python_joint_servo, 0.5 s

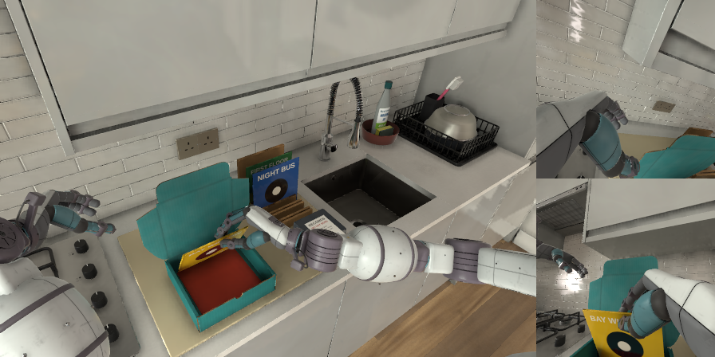R joints 70 13 -66 104 -14 -43 91, 725 295 171, 43 73 -54, 75 4 66, 0, tips 22 47 153, 30 69 154, 5 66 155. L joints 66 45 10 75 74 -86 23, 798 557 298, 17 -75 -64, -98 -22 0, 70, tips 21 -13 154, 30 -103 155, 6 -104 155. Torso joints 490. Camera 128 511 837, 69 -39 -60, -48 -88 2
right.servo_j([1.216, 0.230, -1.145, 1.817, -0.242, -0.747, 1.597])
right.gripper.move(0.000)
right.move_thumb(0.022, 0.047, 0.153)
right.move_index(0.030, 0.069, 0.154)
right.move_middle(0.005, 0.066, 0.155)
left.servo_j([1.150, 0.791, 0.172, 1.317, 1.292, -1.500, 0.405])
left.gripper.move(0.070)
left.move_thumb(0.021, -0.013, 0.154)
left.move_index(0.030, -0.103, 0.155)
left.move_middle(0.006, -0.104, 0.155)
torso.move(0.490)

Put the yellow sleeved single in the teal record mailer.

right.servo_j([1.211, 0.229, -1.143, 1.811, -0.249, -0.739, 1.599])
right.gripper.move(0.014)
right.move_thumb(0.022, 0.039, 0.153)
right.move_index(0.030, 0.077, 0.154)
right.move_middle(0.005, 0.076, 0.155)
left.move_index(0.030, -0.104, 0.155)
left.move_middle(0.006, -0.104, 0.154)
